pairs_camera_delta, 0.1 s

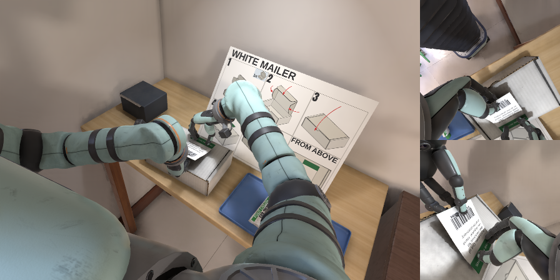R -24 -2 745, -7 71 70, -85 -41 33, 26, tips 13 20 104, 18 58 105, 4 59 106. L -65 38 683, 28 -28 92, 13 -94 -32, 0, tips 14 -33 104, 20 -40 105, 4 -44 104. Base. Camera 1384, 7 -71 -70

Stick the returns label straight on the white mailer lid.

R: position x=+0 y=+7 z=+6 rotation rx=-0.1 ry=+0.3 rz=+0.4 grip=+1 thumb thumb_x=+0 thumb_y=+0 thumb_z=+0 index index_x=+0 index_y=+1 index_z=+0 middle middle_x=+0 middle_y=+0 middle_z=+0 | L: position x=+0 y=+0 z=+0 rotation rx=-0.1 ry=+0.0 rz=+0.0 thumb thumb_x=+2 thumb_y=-13 thumb_z=-5 index index_x=-4 index_y=+9 index_z=-4 middle middle_x=+0 middle_y=+5 middle_z=-3 | base forward=+0 left=+0 turn_left=+0.0
